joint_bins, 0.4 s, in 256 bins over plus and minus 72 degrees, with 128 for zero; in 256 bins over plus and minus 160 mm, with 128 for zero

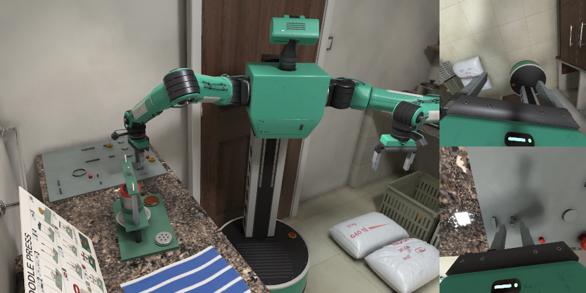R joints 113 24 109 124 86 55 -86, 170 -627 48, -1 0 -100, -84 -54 1, 30. L joints 84 68 -72 126 96 -101 58, 448 317 188, 0 0 -100, 0 -100 0, 110. Torso joints 684. Base. Camera 1448 -392 814, -88 7 -47, 7 100 3

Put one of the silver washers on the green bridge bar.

126 130 131 127 131 126 137 70 128 128 128 128 128 128 128 255 128 128 128 128
